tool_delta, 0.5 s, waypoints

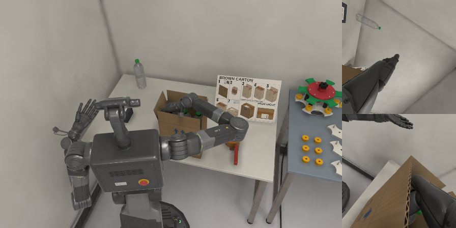R -101 1219 1107, -14 99 5, -93 -15 32, 43, tips 15 18 124, 24 77 125, 6 76 124, -10 41 65, -22 39 59. L -537 1009 1036, 47 -87 14, -22 -27 -94, 28, tips 56 -104 74, 26 -139 102, 4 -154 102, -18 -145 97, -40 -123 85. Base. Camera 2228, -5 73 68, 100 7 0

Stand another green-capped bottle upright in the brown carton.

R496513413504500503505t500500500i500497500m501511501r500500501l500500500 L501500499500500500501t499500500i501496495m500500500r500500500l501500500 B500500501
